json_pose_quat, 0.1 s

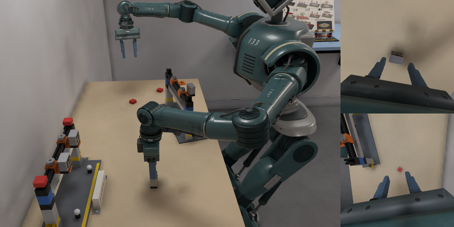R 586 -285 257, -5 26 -97, 98 21 0, 43. L 490 309 73, -1 1 -100, 3 100 1, 60. Base. Camera 473 1076 734, -5 -86 -51, -100 6 -1
{"right": {"position": [0.586, -0.285, 0.257], "rotation": [0.102, -0.624, -0.770, -0.084], "gripper": 0.043}, "left": {"position": [0.490, 0.309, 0.073], "rotation": [0.003, -0.013, -1.000, -0.006], "gripper": 0.060}, "base": [0.000, 0.000, 0.000]}

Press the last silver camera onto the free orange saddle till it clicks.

{"left": {"position": [0.490, 0.307, 0.066], "rotation": [0.000, -0.018, -1.000, -0.003]}}
